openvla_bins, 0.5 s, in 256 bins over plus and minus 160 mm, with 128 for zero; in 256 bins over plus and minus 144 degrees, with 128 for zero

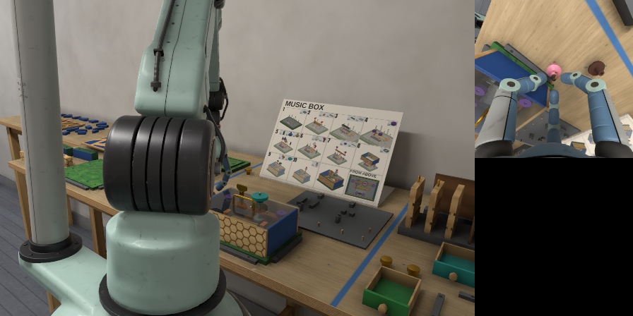R -75 79 1028, 0 95 30, 41 -27 87, 28, tips 0 -22 147, 19 11 147, -19 11 147. Base. Camera 466, 1 -95 -30

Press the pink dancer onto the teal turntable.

128 149 135 128 128 128 50 128 128 128 128 128 128 128 128 128 128 128 128
